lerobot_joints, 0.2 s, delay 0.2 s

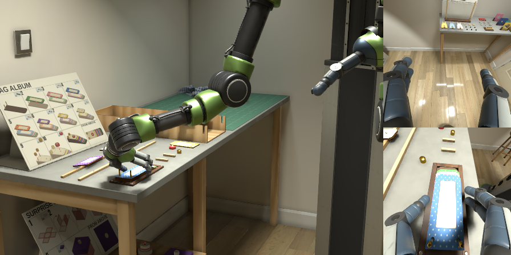R joints 11 15 64 -54 -83 -149, 424 -446 26, -67 -35 -65, -56 81 14, 67, tips 0 -43 145, 12 41 147, -12 42 146. L joints 43 3 142 57 -98 82, 489 419 395, 76 31 -57, 38 -92 1, 126, tips 0 75 145, 12 -74 147, -12 -74 147. Torso joints 696. Base. Camera 1221 942 547, -57 -78 -24, -81 59 0
{"right_j1.pos": 11.2, "right_j2.pos": 15.0, "right_j3.pos": 64.0, "right_j4.pos": -54.2, "right_j5.pos": -83.3, "right_j6.pos": -148.6, "right_grip.pos": 53, "right_thumb_x.pos": 0.0, "right_thumb_y.pos": -42.9, "right_thumb_z.pos": 145.5, "right_index_x.pos": 11.5, "right_index_y.pos": 40.9, "right_index_z.pos": 146.5, "right_middle_x.pos": -11.5, "right_middle_y.pos": 41.6, "right_middle_z.pos": 146.4, "left_j1.pos": 42.9, "left_j2.pos": 2.7, "left_j3.pos": 141.7, "left_j4.pos": 56.7, "left_j5.pos": -97.5, "left_j6.pos": 81.9, "left_grip.pos": 100, "left_thumb_x.pos": 0.0, "left_thumb_y.pos": 75.2, "left_thumb_z.pos": 145.4, "left_index_x.pos": 11.5, "left_index_y.pos": -74.1, "left_index_z.pos": 146.5, "left_middle_x.pos": -11.5, "left_middle_y.pos": -74.1, "left_middle_z.pos": 146.5, "t1.pos": 695.9, "forward.pos": 0.0, "left.pos": 0.0, "turn_left.pos": 0.0}

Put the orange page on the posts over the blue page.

{"right_j1.pos": 11.1, "right_j2.pos": 14.1, "right_j3.pos": 68.4, "right_j4.pos": -53.9, "right_j5.pos": -85.3, "right_j6.pos": -151.4, "right_grip.pos": 48, "right_thumb_x.pos": 0.0, "right_thumb_y.pos": -39.1, "right_thumb_z.pos": 138.2, "right_index_x.pos": 11.5, "right_index_y.pos": 38.9, "right_index_z.pos": 139.5, "right_middle_x.pos": -11.5, "right_middle_y.pos": 38.7, "right_middle_z.pos": 139.4, "left_j1.pos": 42.9, "left_j2.pos": 2.6, "left_j3.pos": 141.7, "left_j4.pos": 56.7, "left_j5.pos": -97.5, "left_j6.pos": 81.9, "left_grip.pos": 100, "left_thumb_x.pos": 0.0, "left_thumb_y.pos": 75.2, "left_thumb_z.pos": 145.4, "left_index_x.pos": 11.5, "left_index_y.pos": -74.1, "left_index_z.pos": 146.5, "left_middle_x.pos": -11.5, "left_middle_y.pos": -74.1, "left_middle_z.pos": 146.5, "t1.pos": 695.9, "forward.pos": 0.1, "left.pos": 0.0, "turn_left.pos": 0.0}
